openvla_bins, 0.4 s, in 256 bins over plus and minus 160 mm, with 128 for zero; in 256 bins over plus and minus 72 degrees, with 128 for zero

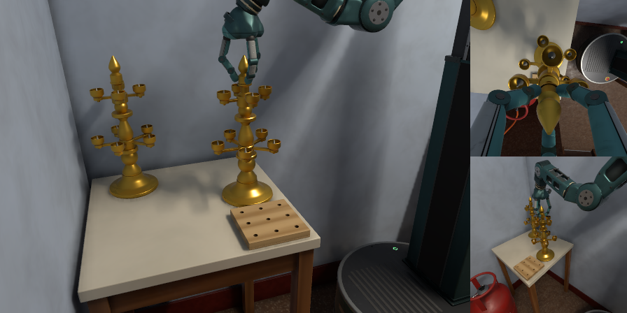R 23 -203 918, 3 91 40, 99 2 -13, 28, tips 0 -22 153, 19 11 153, -20 11 154. Base. Camera 1252, -3 -91 -41

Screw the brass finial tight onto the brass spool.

128 130 129 131 192 156 19 128 131 124 123 125 123 133 124 122 128 128 128
